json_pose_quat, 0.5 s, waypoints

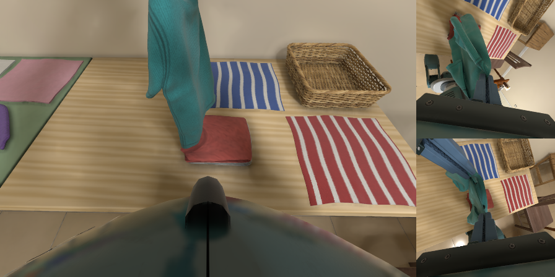R 368 56 397, 29 -35 -89, -11 -94 33, 2. L 468 60 398, -27 -57 -78, 18 -82 54, 4. Base. Head 0 52. Camera 105 0 429, 62 0 -79, 0 -100 0
{"right": {"position": [0.368, 0.056, 0.397], "rotation": [0.173, 0.972, -0.031, 0.154], "gripper": 0.002}, "left": {"position": [0.468, 0.060, 0.398], "rotation": [0.295, 0.942, 0.045, -0.155], "gripper": 0.004}, "base": [0.000, 0.000, 0.000], "head": [-0.001, 0.906]}

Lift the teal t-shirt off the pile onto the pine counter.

{"right": {"rotation": [0.173, 0.972, -0.032, 0.154], "gripper": 0.006}, "left": {"gripper": 0.000}, "head": [0.001, 0.906]}
